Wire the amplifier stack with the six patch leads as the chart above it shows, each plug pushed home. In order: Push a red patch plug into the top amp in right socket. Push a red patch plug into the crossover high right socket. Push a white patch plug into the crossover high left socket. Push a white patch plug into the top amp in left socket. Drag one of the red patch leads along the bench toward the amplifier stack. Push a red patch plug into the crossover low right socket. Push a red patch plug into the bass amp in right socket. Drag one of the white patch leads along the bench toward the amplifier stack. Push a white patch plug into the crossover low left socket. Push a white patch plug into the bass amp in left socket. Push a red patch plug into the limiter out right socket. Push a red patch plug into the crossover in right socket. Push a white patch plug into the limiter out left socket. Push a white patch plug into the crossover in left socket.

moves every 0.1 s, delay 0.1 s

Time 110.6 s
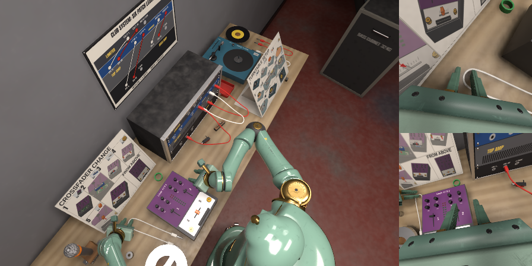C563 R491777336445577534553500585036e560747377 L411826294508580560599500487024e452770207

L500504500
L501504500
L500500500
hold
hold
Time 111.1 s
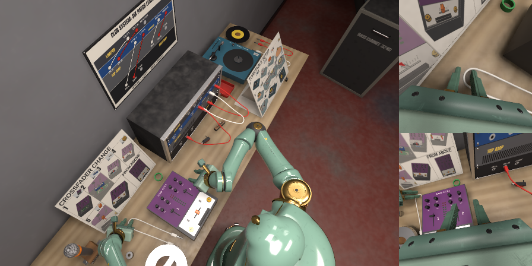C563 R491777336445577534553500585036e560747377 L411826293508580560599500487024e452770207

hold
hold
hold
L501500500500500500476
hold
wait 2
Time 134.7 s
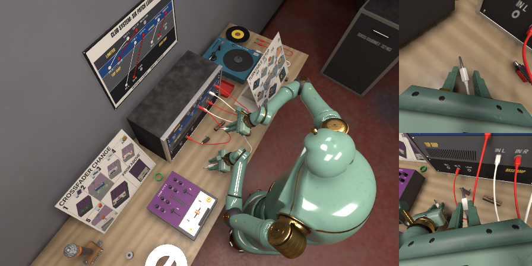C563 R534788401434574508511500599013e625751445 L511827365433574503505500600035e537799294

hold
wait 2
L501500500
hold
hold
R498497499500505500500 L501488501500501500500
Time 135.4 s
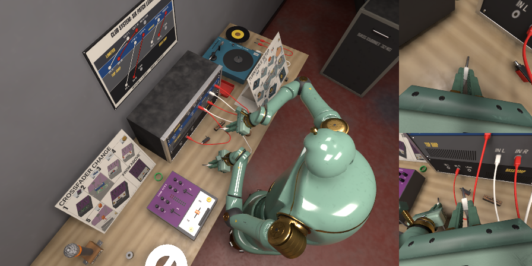C563 R534788401434574508511500599013e625751445 L512827365433574503505500600010e538799294

R495494499500510500500 L499477503500503500500
R491491498500514500500 L491476508500508500500
R489490499500517500500 L483482514500513500500e470482499
R487489499500518500500 L477489517500516500500
R483488500500518501500 L475494518500517500500
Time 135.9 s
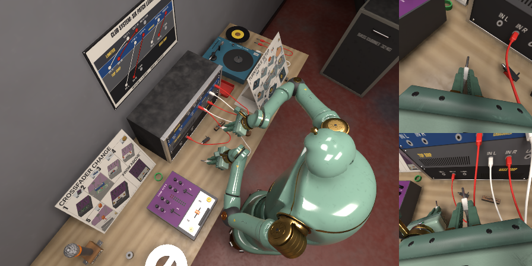C563 R529784401438574524537500593013e612750441 L506818371435574514522500598010e529793294

R473487502500516501500 L475497519500518499500
R463487505500513500500 L476497519500518499500
R456488509500508500500 L474497519500517499500
R455491512 L473497520500515500500
R464495513 L475498518500510500500
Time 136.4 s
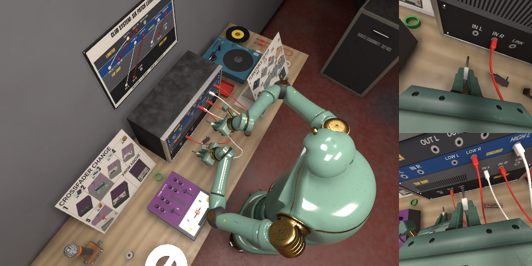C563 R512778404444574536554500584013e594747433 L493816380442575531548500588010e515781292

R474496513 L480498514500505500500e492486505
R487498508 L489499507
L497499502
hold
hold
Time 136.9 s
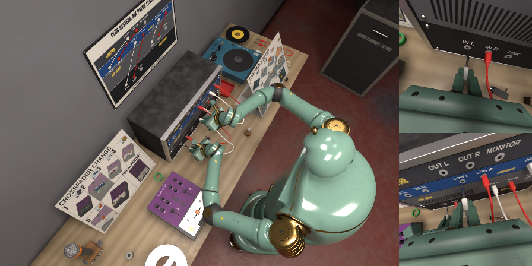C563 R502777408443574536554500584013e591747431 L486816385444575535554500584010e513777294

R500500500
L500499500500501500500
L498499500
L493497501
R499499501 L489497502
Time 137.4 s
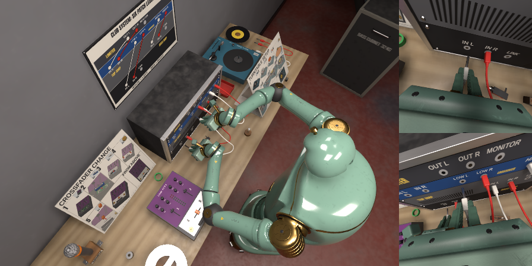C563 R502778408443574536554500584013e591747431 L485816385444575536554500584010e513776294

R496499505 L489497503
R493498507 L490498504
R492498507 L490498505
R491499506 L490498505
R491500507 L490500506
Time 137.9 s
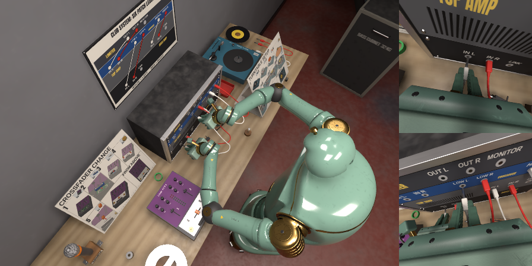C563 R499777411443574536554500584013e590747430 L479815387445575536554500584010e512774296

R491500507 L490500506
R491500506 L489500507
R491500506 L490501507
R488501508 L487501508
R487501508 L486501509
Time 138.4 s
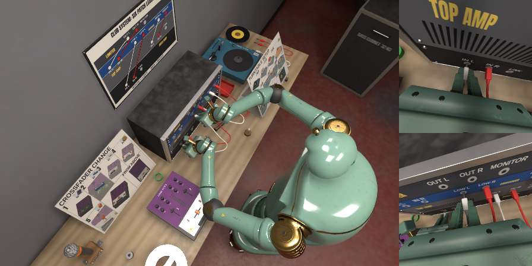C563 R495777413444575536554500584013e588747428 L476815389445576535554500584010e513772299

R486501509501500501500 L487501508
R486501509 L490501507
L490501506
hold
hold
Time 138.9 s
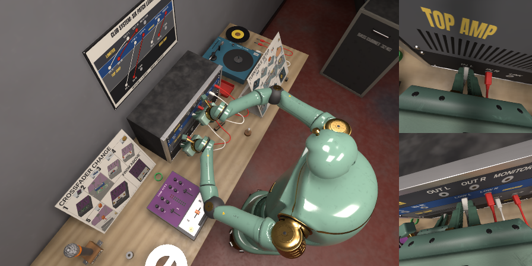C563 R493777415444574536554500584013e587747427 L475815390445576535554500584010e513772301

hold
R494501504
R498501502 L495501502
R501501499 L501501499e497501494
R502501499 L502501498
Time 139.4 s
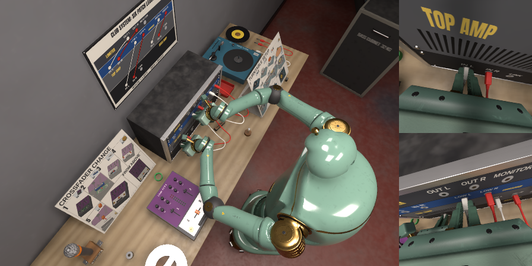C563 R493777415443574536554500584013e588747428 L475815390445575535554500584010e512772299

hold
hold
R501500499500500500517 L501500499499500500520
hold
hold
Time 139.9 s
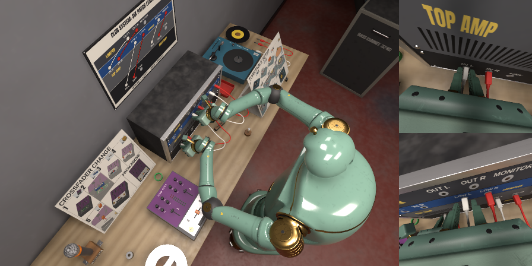C563 R493778415443573536554500584030e588747428 L475815390444575536554500584030e512772299

L500499500
R500499500
hold
hold
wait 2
R508491495 L508490495
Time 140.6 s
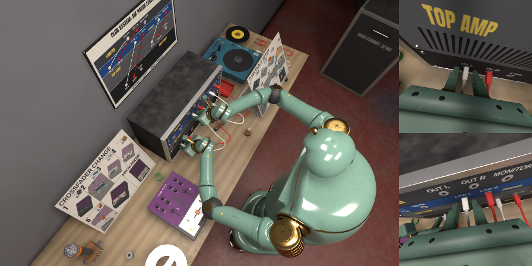C563 R493777415443574536554500584030e588747428 L475815390444575535554501584030e512772299

R516482490 L516479489
R524476484500501499500e505484507 L521470483
R529474480499502499503e505479507 L524465479500500499500
R533475478499502498500 L523462476500501499500e491495484
R536476476498502498500 L523461475499501499503e490492486
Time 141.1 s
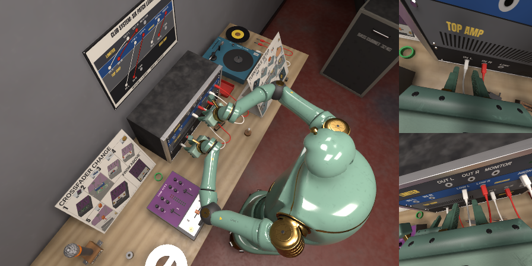C563 R506766406444574537555500583033e591739432 L485799381445575537555500583030e509772291

R537477474498503498500 L523459474499501499500
R538477475499503497500 L523459474499501499500
R538477475499503497500 L523459474499501499500
R538478474498503497503 L523460474498501498500e489479496
R537478474498503498500 L523459474e485468495
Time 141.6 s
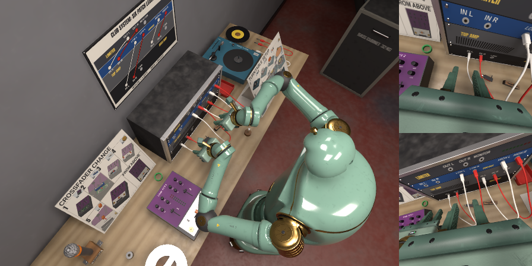C563 R526754393448577537559500581034e594722433 L498778368448577537558500582033e504766286

R536478476498503498500 L523459474499501499500e482456493
R530482480499502497500 L523460474499502499500e481441489
R522487485 L522460474498502499503
R512493492499501499500 L522459474498501498500
R505497497 L522461475498501498500e496435484
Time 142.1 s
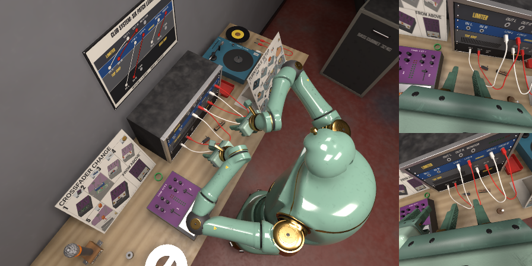C563 R539746385451578538561500579036e597706430 L509758355449577538560500580036e496737281

L519468479
L514476484
L508487491
L503495497499500499500
hold
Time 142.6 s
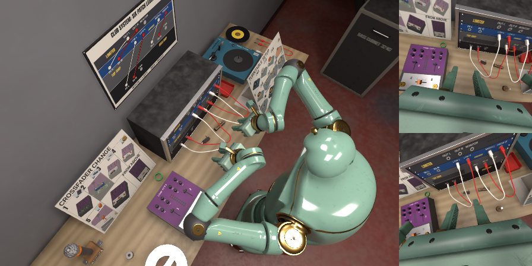C563 R539746385451579538562500579036e597706430 L516746347451578538561500579036e496721276

hold
hold
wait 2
R500499499
hold
hold
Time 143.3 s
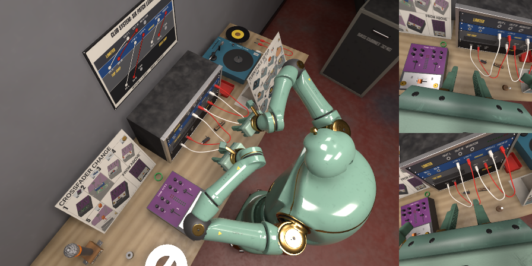C563 R539746384451579538562500579036e597705429 L516745347451579537561500579036e496720276

hold
hold
B500497500
B499494501
B499491502
B499488502
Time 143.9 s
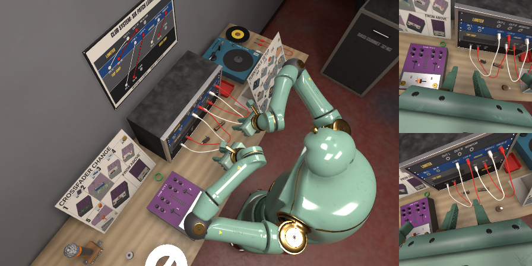C563 R541745386451579537561500579036e598705431 L518745349451579537561500580036e498720277

B499485502
B498482503
B498480504
B498477504
B497474504
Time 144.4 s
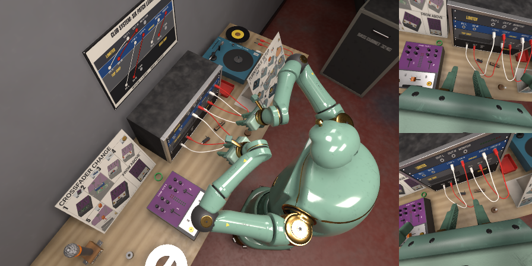C563 R545745393451579537560500580036e602705439 L523745356451579537560500580036e505720284

B497471505
B497468505
B496465506
B496463506
B496460507
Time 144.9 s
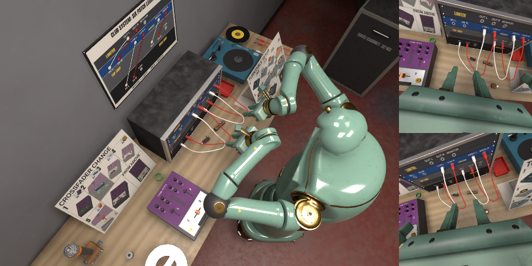C563 R555746405450579536559500581036e611705452 L533745368450579536558500581036e516720296

B496458507
B496456507
B496454507
B495452508
B495450509
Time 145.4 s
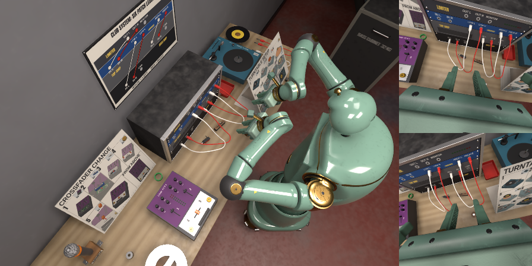C563 R568746425449579534556500583036e622705471 L548745386449579534555500583036e531720312

B495448509
B495446509
B495446509
B494444509
B494443509
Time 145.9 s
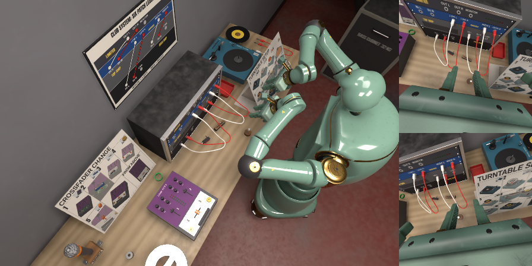C563 R581746444448579533554500584036e634705494 L561745405448579532553500585036e549720332

B494441510
B495440510
B495440510
B494439510
B494438510
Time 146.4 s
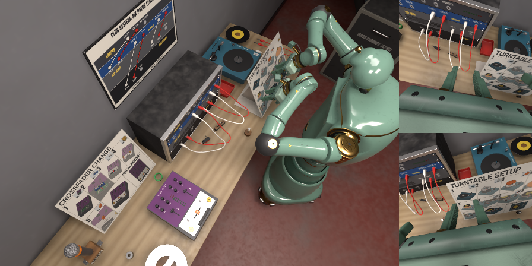C563 R595746468447579531551500586036e647706520 L577746428447579530550500587036e568720355

B494439510
B494439510
B494439510
B494439510
B494439510
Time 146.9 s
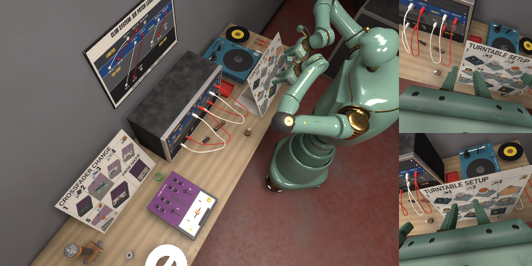C563 R610746493446579529547500588036e659706547 L593745453445579528546500589036e586720379

B494439511
B495440510
B495441510
B494442510
B494443509
